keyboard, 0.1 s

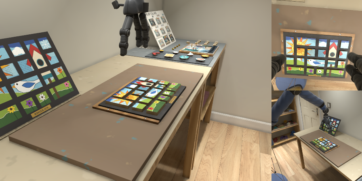R -3 178 877, 0 100 0, 41 1 91, 139, tips 0 -82 177, 15 80 178, -15 80 178. Base. Camera 1190, 1 38 93, 100 -3 0

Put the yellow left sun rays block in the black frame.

esc
